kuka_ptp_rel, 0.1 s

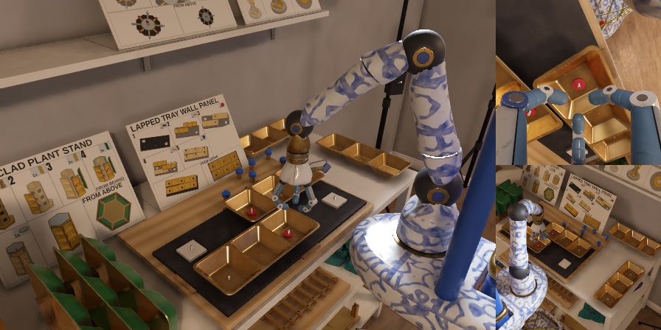R joints -22 12 6 123 4 46 -95, 367 178 127, -5 5 -100, -50 87 7, 33, tips 0 -25 133, 21 12 132, -21 12 133. Torso joints 520. Base. Camera -185 950 810, 60 -63 -50, -72 -69 1

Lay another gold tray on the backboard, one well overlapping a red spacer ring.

PTP_REL {A1 -0.05, A2 0.00, A3 0.01, A4 0.00, A5 -0.03, A6 0.00, A7 0.08}
SET_base({forward -0.1, left -16.3, turn_left 0.00})
